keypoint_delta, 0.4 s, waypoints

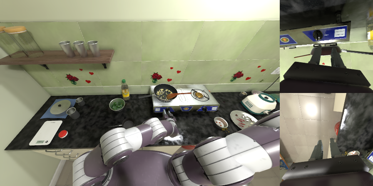R 523 651 133, 10 99 3, -28 0 96, 26. L 229 701 446, 6 41 91, -95 -24 18, 34. Base. Head 0 46. Camera 870, 0 72 70, 100 0 0

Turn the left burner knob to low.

R500500500 L541526484477511490482486512 B500500500 E499500
